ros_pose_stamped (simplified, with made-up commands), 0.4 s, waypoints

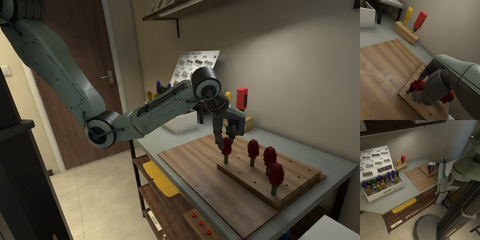R 250 -549 123, 0 0 -100, 84 -54 0, 20, tips 20 28 148, 20 82 150, 8 52 83, -13 49 74. Base. Camera -368 -574 446, 89 27 -35, 26 -96 -8
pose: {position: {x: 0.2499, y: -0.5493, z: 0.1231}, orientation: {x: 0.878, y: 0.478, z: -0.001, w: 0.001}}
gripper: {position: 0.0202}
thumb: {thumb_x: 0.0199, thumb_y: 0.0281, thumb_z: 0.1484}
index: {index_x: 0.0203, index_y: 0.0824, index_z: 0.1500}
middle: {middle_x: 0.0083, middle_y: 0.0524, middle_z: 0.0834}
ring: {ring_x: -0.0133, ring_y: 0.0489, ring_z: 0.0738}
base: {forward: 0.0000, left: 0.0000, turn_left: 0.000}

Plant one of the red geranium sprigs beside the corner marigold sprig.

pose: {position: {x: 0.2626, y: -0.5385, z: 0.1910}, orientation: {x: 0.879, y: 0.477, z: -0.002, w: 0.001}}
gripper: {position: 0.0066}
thumb: {thumb_x: 0.0206, thumb_y: 0.0419, thumb_z: 0.1455}
index: {index_x: 0.0219, index_y: 0.0696, index_z: 0.1471}
middle: {middle_x: 0.0084, middle_y: 0.0524, middle_z: 0.0774}
ring: {ring_x: -0.0134, ring_y: 0.0501, ring_z: 0.0693}
base: {forward: 0.0002, left: 0.0001, turn_left: 0.000}
